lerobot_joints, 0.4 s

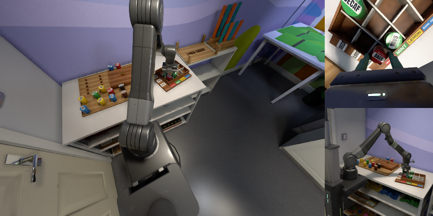R joints 36 54 76 0 47 -2, 491 -392 73, 4 -3 -100, -55 -84 0, 58. Torso joints 534. Base. Camera -107 -32 720, 46 -23 -86, -44 -90 0
{"j1.pos": 35.7, "j2.pos": 54.3, "j3.pos": 75.5, "j4.pos": -0.2, "j5.pos": 47.1, "j6.pos": -2.4, "grip.pos": 53, "t1.pos": 534.1, "forward.pos": 0.0, "left.pos": 0.0, "turn_left.pos": 0.0}

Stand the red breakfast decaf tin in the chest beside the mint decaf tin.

{"j1.pos": 33.1, "j2.pos": 51.0, "j3.pos": 74.6, "j4.pos": -0.4, "j5.pos": 51.2, "j6.pos": 0.4, "grip.pos": 53, "t1.pos": 534.1, "forward.pos": 0.0, "left.pos": 0.0, "turn_left.pos": 0.0}
